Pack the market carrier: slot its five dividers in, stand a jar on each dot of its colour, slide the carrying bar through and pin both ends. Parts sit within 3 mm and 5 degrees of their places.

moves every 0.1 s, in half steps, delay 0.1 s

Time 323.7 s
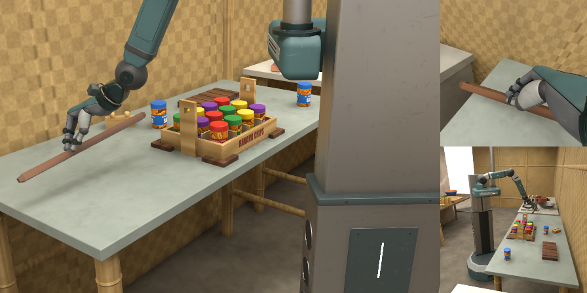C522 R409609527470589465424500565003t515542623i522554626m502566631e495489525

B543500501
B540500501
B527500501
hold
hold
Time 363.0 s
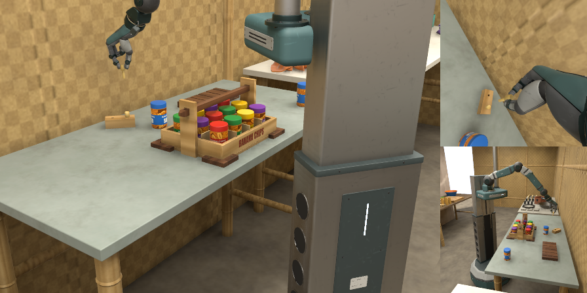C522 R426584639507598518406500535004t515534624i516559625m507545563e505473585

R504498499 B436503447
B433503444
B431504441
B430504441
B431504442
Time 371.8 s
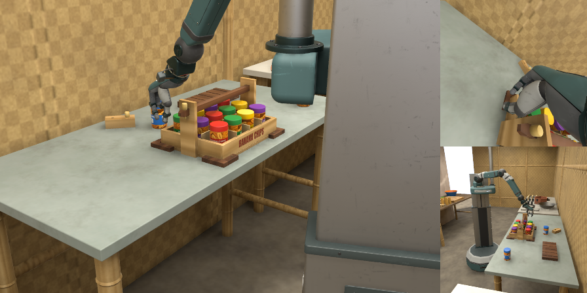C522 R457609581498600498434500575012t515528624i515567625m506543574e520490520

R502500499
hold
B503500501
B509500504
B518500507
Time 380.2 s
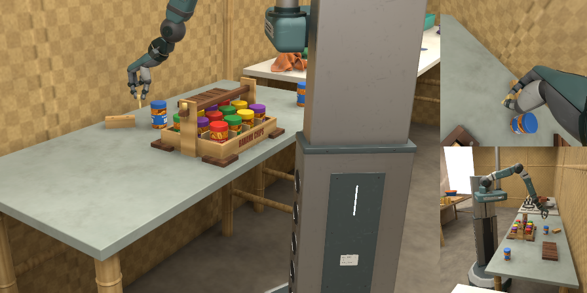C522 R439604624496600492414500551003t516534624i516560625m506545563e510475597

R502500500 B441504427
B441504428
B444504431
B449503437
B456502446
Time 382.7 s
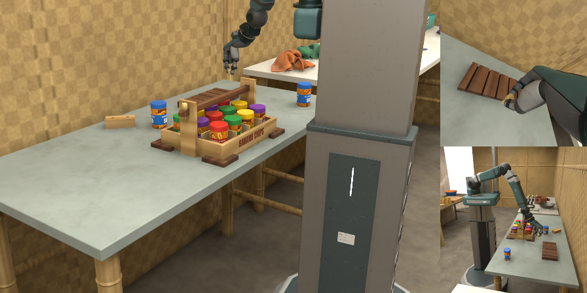C522 R511604710493600495445500583003t516534624i516560625m506545563e563475659

B528500496
B517500498
B507500499
hold
hold
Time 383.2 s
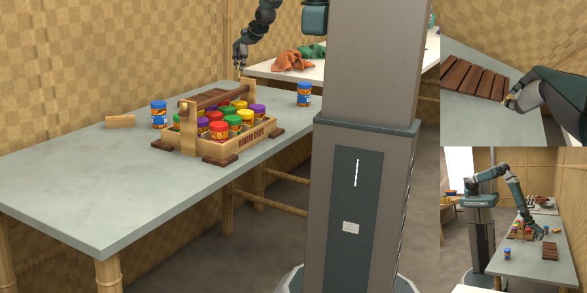C522 R517604721493600495446500584003t516534624i516560625m506545563e568475667

hold
Rt502510497
hold
hold
R503492479500498500500 B500500500
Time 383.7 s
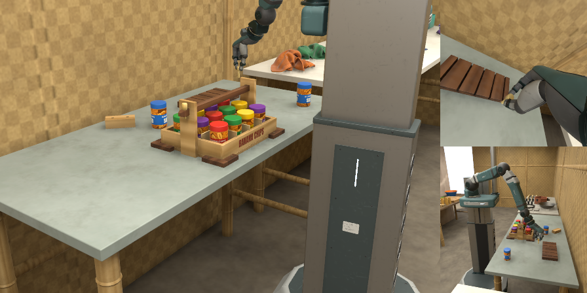C522 R517604720493600495446500584003t516534624i516560625m506545563e568475667

R506484456500494500500
R507476432503492501500
R509472416500490500500
R510468407500488500500
R511468404500488500500
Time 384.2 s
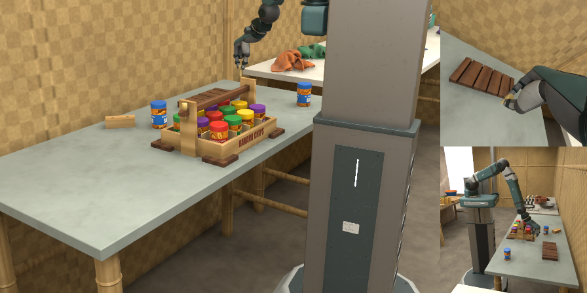C522 R519598705493600496441499580003t516534624i516560625m506545563e567464659

R511466401500486500500
R510466402500486500500
R510468402500484500500
R508468403500484500500
R507468401500482500500
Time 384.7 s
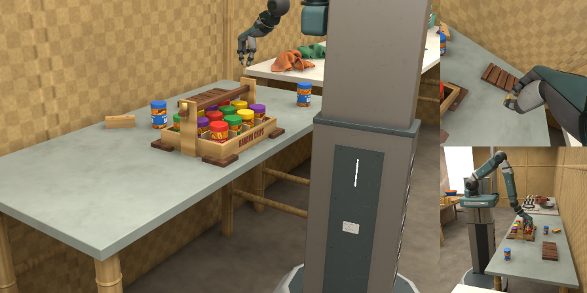C522 R522590680493600496430498572003t516534624i516560625m506545563e567452647

R509468400500482500500
R510472402500482500500
R508480410500482500500
R503506437500486500500
R500532467
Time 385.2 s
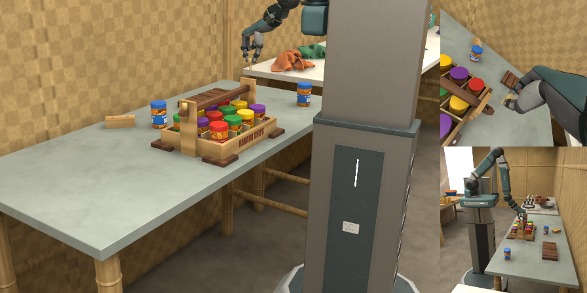C522 R525583656493600496420497559003t516534624i516560625m506545563e567445636

R499542487
R498536497
R499520498500500500500
hold
hold
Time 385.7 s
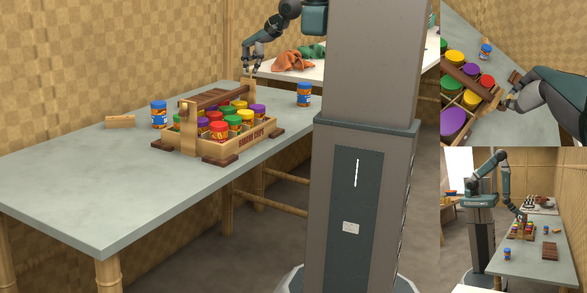C522 R525591653493600495419498558003t516534624i516560625m506545563e562452638

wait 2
R502504499
R502508499
R502512499502498499500
R500512500
R500506500500500500500
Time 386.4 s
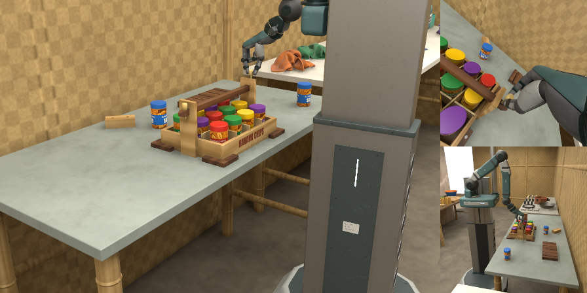C522 R525593653494600496418497557003t516534624i516560625m506545563e560454638

hold
hold
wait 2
R500504500
R500508500
R500510500
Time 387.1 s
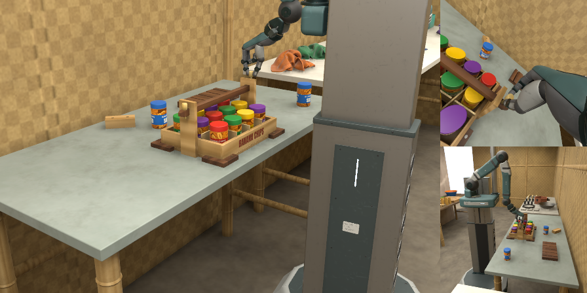C522 R525594653494600496418497558003t516534624i516560625m506545563e560454639

R503512501
R503512501500502500500
R500510500
R500512500
R502512499500500500500
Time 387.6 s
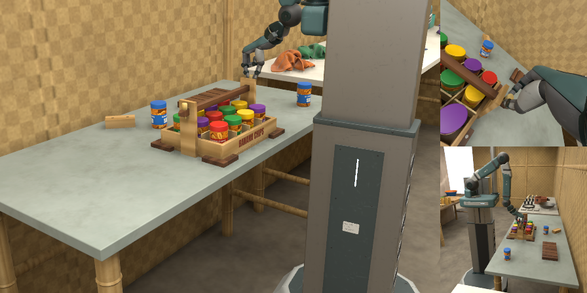C522 R525597653493600495419497558003t516534624i516560625m506545563e558457640

R500512500
R500510500
R500506500t500509497
hold
hold
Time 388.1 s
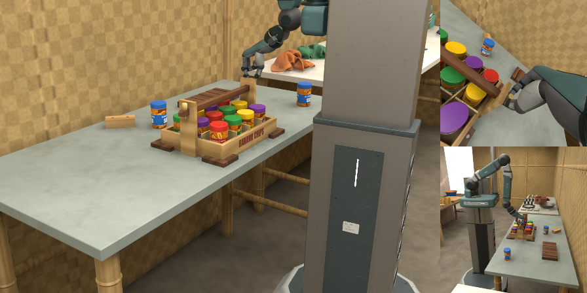C522 R525599653494600495419498558003t516534624i516560625m506545563e557460641

Rt500508498i500491497
Rt500503499i500497499
Rt500499500i500501500
Rt500497500i500503500
Rt500495500i500505500
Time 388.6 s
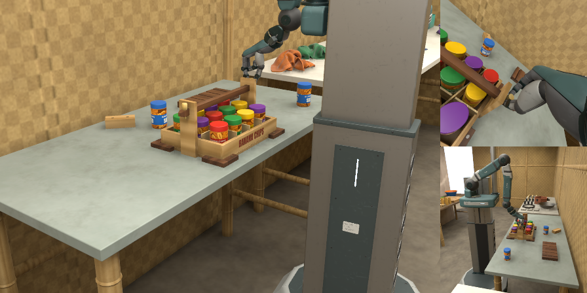C522 R525599653494600495419498558006t516532624i516561625m506545563e557459641

hold
Ri500503500m500499503
Rm500499506
R500498500t500499500
R500484500
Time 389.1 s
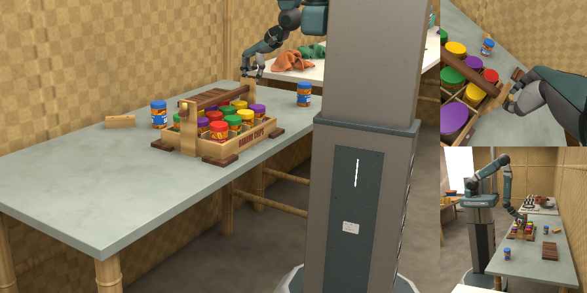C522 R525599653494600495419497558012t516528624i516566625m506544567e557459641

R502464499t499499500i499500500m500500502
R502448499m500500502
R503440501m500500502
R509436511501500497500m500500502
R516434523504500495500m500500502
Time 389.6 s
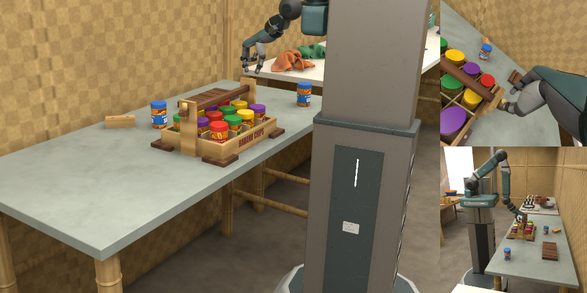C522 R526587653494600495419497558013t515527624i515566625m506543570e566447636

R524436535505502492500m500500502
R529442539505502492500m500500502
R524456535505502492500m500500502
R519470526m500500502
R510484515502500496500
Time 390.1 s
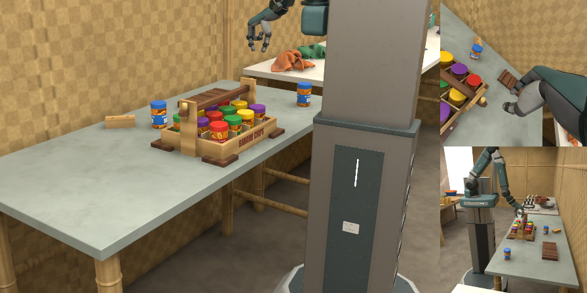C522 R531574661499600499419500559013t515527624i515566625m506543573e578437633

hold
hold
hold
hold
hold
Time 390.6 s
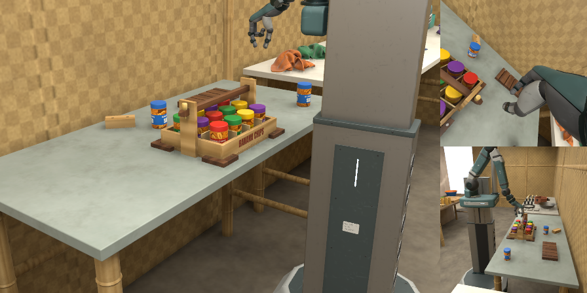C522 R532572663500600500419500559013t515527624i515566625m506543574e580435633

hold
hold
hold
hold
hold
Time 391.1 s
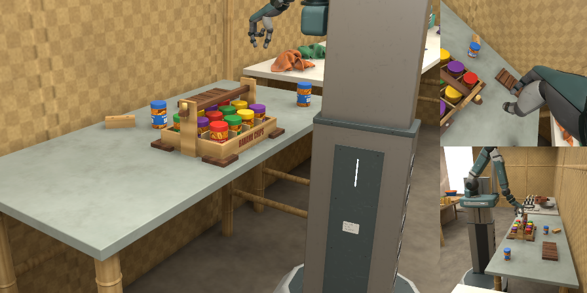C522 R532572663500600500419500559013t515527624i515566625m506543574e580435633

done
